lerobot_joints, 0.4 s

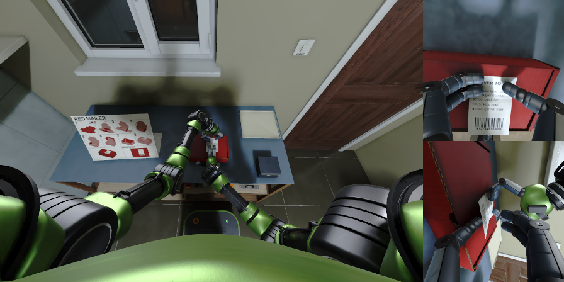R joints -45 -9 100 -23 -70 50, 495 1 116, 95 -2 -32, 32 -1 95, 31, tips 0 -28 147, 12 21 147, -12 21 146. L joints -16 24 65 42 -78 100, 594 -2 73, 2 -4 -100, -1 -100 4, 27, tips 0 22 127, 12 -22 128, -12 -22 128. Torso joints 722. Base. Camera 98 1 911, 50 0 -86, 1 -100 0
{"right_j1.pos": -44.8, "right_j2.pos": -9.4, "right_j3.pos": 100.3, "right_j4.pos": -23.3, "right_j5.pos": -69.7, "right_j6.pos": 49.9, "right_grip.pos": 25, "right_thumb_x.pos": 0.0, "right_thumb_y.pos": -27.5, "right_thumb_z.pos": 147.0, "right_index_x.pos": 11.5, "right_index_y.pos": 21.0, "right_index_z.pos": 146.7, "right_middle_x.pos": -11.5, "right_middle_y.pos": 20.5, "right_middle_z.pos": 146.2, "left_j1.pos": -15.6, "left_j2.pos": 24.2, "left_j3.pos": 64.7, "left_j4.pos": 41.5, "left_j5.pos": -78.3, "left_j6.pos": 99.5, "left_grip.pos": 21, "left_thumb_x.pos": 0.0, "left_thumb_y.pos": 22.0, "left_thumb_z.pos": 126.9, "left_index_x.pos": 11.5, "left_index_y.pos": -22.1, "left_index_z.pos": 127.9, "left_middle_x.pos": -11.5, "left_middle_y.pos": -22.3, "left_middle_z.pos": 128.0, "t1.pos": 721.7, "forward.pos": 0.0, "left.pos": 0.0, "turn_left.pos": 0.0}

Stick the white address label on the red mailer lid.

{"right_j1.pos": -47.3, "right_j2.pos": -11.5, "right_j3.pos": 102.9, "right_j4.pos": -24.1, "right_j5.pos": -71.2, "right_j6.pos": 52.2, "right_grip.pos": 24, "right_thumb_x.pos": 0.0, "right_thumb_y.pos": -26.4, "right_thumb_z.pos": 145.3, "right_index_x.pos": 11.5, "right_index_y.pos": 21.1, "right_index_z.pos": 146.7, "right_middle_x.pos": -11.5, "right_middle_y.pos": 20.7, "right_middle_z.pos": 146.1, "left_j1.pos": -15.5, "left_j2.pos": 24.2, "left_j3.pos": 63.5, "left_j4.pos": 41.9, "left_j5.pos": -77.7, "left_j6.pos": 98.8, "left_grip.pos": 25, "left_thumb_x.pos": 0.0, "left_thumb_y.pos": 23.9, "left_thumb_z.pos": 128.7, "left_index_x.pos": 11.5, "left_index_y.pos": -24.1, "left_index_z.pos": 130.8, "left_middle_x.pos": -11.5, "left_middle_y.pos": -24.3, "left_middle_z.pos": 130.0, "t1.pos": 721.1, "forward.pos": 0.0, "left.pos": 0.0, "turn_left.pos": 0.0}
